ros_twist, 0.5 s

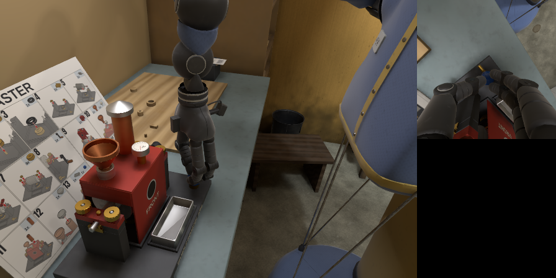R 536 162 861, -1 2 -100, -68 74 2, 5, tips 0 -12 173, 15 16 178, -15 16 177. Camera 420 673 1293, 13 -83 -55, -98 -18 3

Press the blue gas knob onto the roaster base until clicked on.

twist: {linear: {x: 0.002, y: 0.001, z: 0.025}, angular: {x: 0.00, y: 0.00, z: 0.00}}
gripper: {position: 0.023}
thumb: {thumb_x: 0.000, thumb_y: -0.061, thumb_z: 0.023}
index: {index_x: 0.000, index_y: 0.056, index_z: 0.016}
middle: {middle_x: 0.000, middle_y: 0.054, middle_z: 0.016}
